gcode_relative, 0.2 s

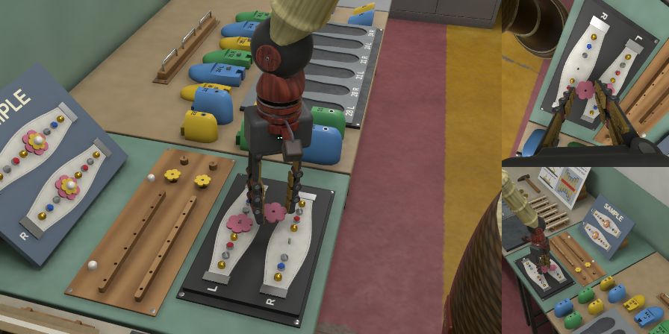R 479 -119 66, 1 0 -100, 89 46 1, 42. Camera 362 523 651, 19 -77 -62, -97 -23 0

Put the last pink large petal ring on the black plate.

G91 G1 X-19.1 Y19.0 Z-3.2 A0.0 B0.0 C0.0 S33.2
